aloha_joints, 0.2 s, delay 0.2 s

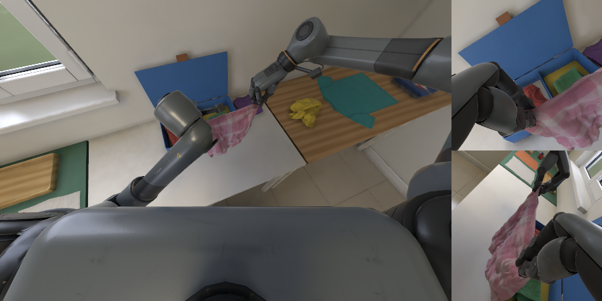R joints 82 68 -94 87 -40 62 93, 525 -129 328, 0 0 -100, -23 97 0, 0, tips 14 42 124, 24 49 124, 6 54 127, -13 48 121. L joints 11 21 -42 138 -10 -111 69, 436 92 317, 6 -15 -99, -93 -38 0, 0, tips 15 -40 124, 24 -51 125, 6 -49 124, -13 -47 121. Torso joints 791. Base. Head 0 63. Camera 113 0 746, 45 0 -89, 0 -100 0
[0.190, 0.362, -0.737, 2.415, -0.172, -1.930, 1.208, 0.00, 0.015, -0.040, 0.124, 0.024, -0.051, 0.125, 0.006, -0.049, 0.124, -0.013, -0.047, 0.121, 1.424, 1.185, -1.640, 1.516, -0.702, 1.083, 1.615, 0.00, 0.014, 0.042, 0.124, 0.024, 0.049, 0.124, 0.006, 0.054, 0.127, -0.013, 0.048, 0.121, 0.791, 0.000, 0.000, 0.000, -0.002, 1.099]

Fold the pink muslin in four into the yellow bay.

[0.189, 0.364, -0.734, 2.416, -0.172, -1.930, 1.207, 0.00, 0.021, -0.073, 0.108, 0.022, -0.030, 0.115, 0.006, -0.040, 0.119, -0.012, -0.047, 0.121, 1.421, 1.251, -1.648, 1.596, -0.722, 0.954, 1.762, 0.00, 0.021, 0.075, 0.108, 0.022, 0.030, 0.115, 0.006, 0.039, 0.119, -0.013, 0.047, 0.121, 0.791, 0.000, 0.000, 0.000, -0.002, 1.099]
